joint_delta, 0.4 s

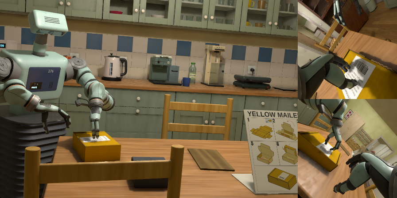R joints 46 66 -20 94 117 -61 -18, 594 -264 139, 20 27 -94, 57 75 34, 64, tips 13 1 105, 18 78 106, 3 78 105. L joints 71 13 -39 82 59 -93 46, 597 -72 85, 8 6 -100, -77 64 -2, 33, tips 12 -16 105, 18 -62 105, 3 -62 105. Torso joints 157. Base. Camera 1655 -1095 460, -60 78 -14, 78 62 8

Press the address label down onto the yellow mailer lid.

R502498499496501499498499t500501500i500500500m500500500 L492498495489488521488500t501499500i500500500m500500500 B500500500
